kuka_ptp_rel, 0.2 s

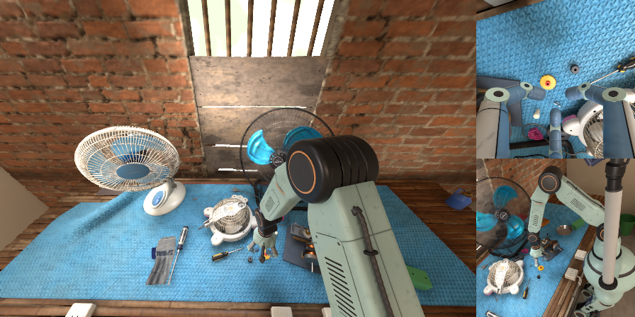R joints -15 37 122 -8 17 -24, 378 107 825, -1 -2 -100, 68 73 -2, 34, tips 0 -25 132, 22 12 133, -22 12 132. Torso joints 302. Base. Camera 57 211 1569, 80 1 -60, 1 -100 0

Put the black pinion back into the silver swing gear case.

PTP_REL {A1 -4.11, A2 3.98, A3 -1.54, A4 -1.53, A5 -2.78, A6 5.63}
